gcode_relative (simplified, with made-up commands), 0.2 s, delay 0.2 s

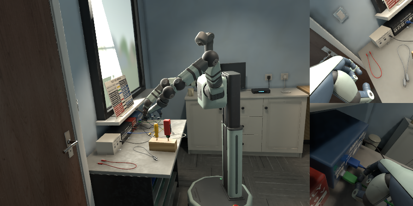R 605 -369 38, 47 -1 -88, -34 -93 -16, 0, tips 14 30 91, 16 43 92, 6 37 56, -8 35 50. L 478 382 306, -3 -17 -99, -99 16 0, 13, tips 14 -21 91, 14 -58 92, 6 -37 62, -8 -34 56. Base. Camera 470 1653 739, 0 -97 -25, -100 2 -8

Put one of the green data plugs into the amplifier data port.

T1 G91 G1 X1.5 Y0.4 Z-0.2 A0.0 B0.2 C0.0 S0.0
T2 G91 G1 X0.0 Y0.0 Z0.0 A0.0 B0.0 C0.0 S14.1
